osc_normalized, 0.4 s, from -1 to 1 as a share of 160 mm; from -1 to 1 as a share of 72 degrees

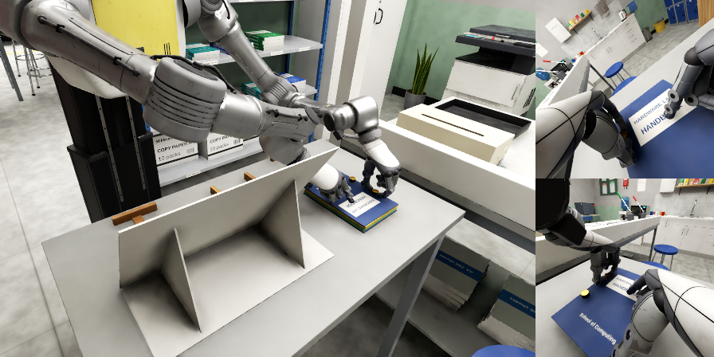R 566 207 37, -1 53 -85, 100 -2 -3, 76, tips 8 -13 132, 16 111 135, 7 47 81, -11 43 72. L 666 285 28, 3 -1 -100, -95 30 -3, 6, tips 17 -33 123, 19 -65 124, 7 -47 80, -11 -44 71. Base. Camera 832 -529 565, -45 70 -55, 82 57 4

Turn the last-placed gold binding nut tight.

[-0.001, 0.004, 0.000, 0.000, 0.000, 0.000, -0.17, 0.000, 0.000, 0.000, 0.004, 0.010, -0.004, 0.000, 0.000, 0.000, 0.000, 0.000, 0.000, 0.008, 0.004, -0.009, 0.005, 0.008, -0.660, 1.00, 0.005, -0.075, -0.018, 0.006, 0.037, -0.032, 0.000, 0.001, -0.022, 0.000, 0.000, -0.015, 0.000, 0.000, 0.000]
